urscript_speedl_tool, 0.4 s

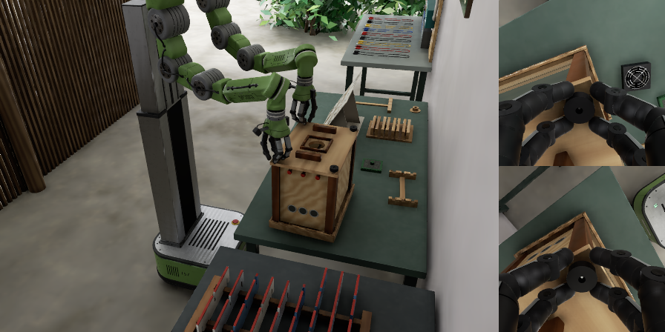R 62 776 1279, 0 100 0, -61 0 79, 13, tips 18 -15 147, 18 15 147, -18 15 147, -18 -14 147. L 184 776 1557, 0 100 0, 71 0 71, 13, tips 19 14 146, 18 -15 146, -18 -15 147, -18 15 146. Base. Camera 1085, -2 54 84, 100 4 0

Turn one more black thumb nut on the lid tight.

speedl(in_tool([0.000, 0.001, 0.000, 0.00, -0.01, -2.08]), a=5) # right
rq_move(228) # right
set_thumb([0.000, 0.000, 0.000]) # right
set_index([0.000, 0.000, 0.000]) # right
set_middle([0.000, 0.000, 0.000]) # right
set_ring([0.000, 0.000, 0.000]) # right
speedl(in_tool([0.000, 0.000, -0.001, 0.00, 0.00, -2.09]), a=5) # left
rq_move(227) # left
set_thumb([0.000, 0.000, 0.000]) # left
set_index([0.000, 0.000, 0.000]) # left
set_middle([0.000, 0.000, 0.000]) # left
set_ring([0.000, 0.000, 0.000]) # left
set_base([0.000, 0.000, 0.000])
